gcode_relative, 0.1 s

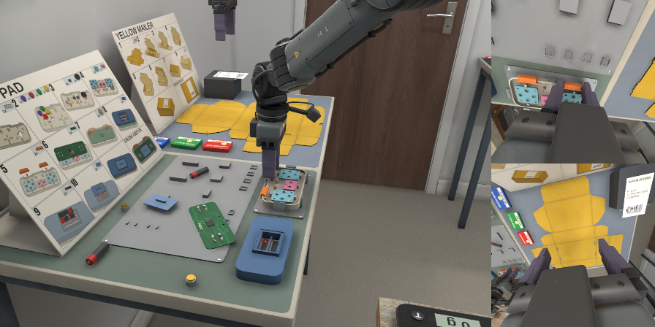R 370 -268 257, 0 0 -100, 0 -100 0, 94. L 152 130 33, -1 -1 -100, -1 -100 1, 37. Base. Camera 9 964 470, 21 -87 -45, -97 -24 0

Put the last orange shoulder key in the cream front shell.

T2 G91 G1 X-0.1 Y-0.3 Z-0.7 A0.2 B-0.1 C-0.2 S31.7
